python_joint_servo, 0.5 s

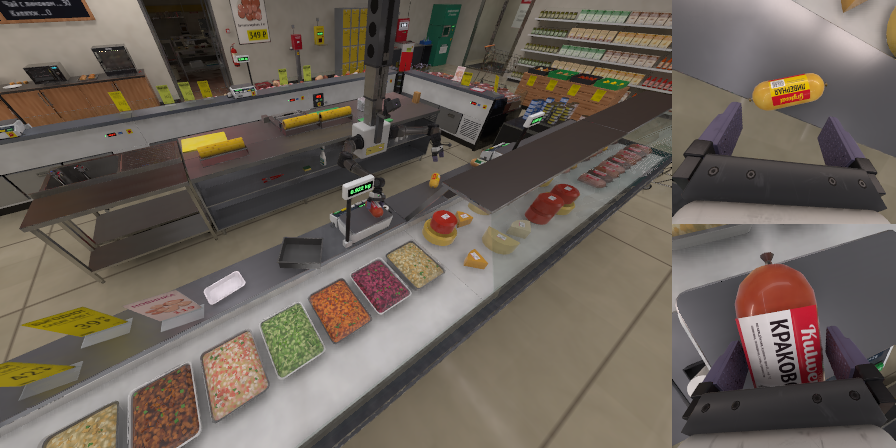R joints 104 46 -115 68 -102 70 31, 688 -473 172, 33 -34 -88, -16 -94 31, 94. L joints 92 64 -79 116 -107 90 63, 525 340 236, 43 10 -90, 23 -97 0, 94. Torso joints 353. Base. Camera 1617 -1359 1257, -60 37 -71, 52 85 0
right.servo_j([1.822, 0.805, -2.006, 1.179, -1.788, 1.214, 0.547])
right.gripper.move(0.094)
left.servo_j([1.613, 1.114, -1.382, 2.016, -1.862, 1.568, 1.108])
left.gripper.move(0.094)
torso.move(0.353)
base.move(0.000, 0.000, 0.000)

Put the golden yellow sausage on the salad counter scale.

right.servo_j([1.949, 0.851, -1.975, 1.369, -1.784, 1.366, 0.673])
left.servo_j([1.608, 1.046, -1.383, 1.898, -1.885, 1.555, 1.055])
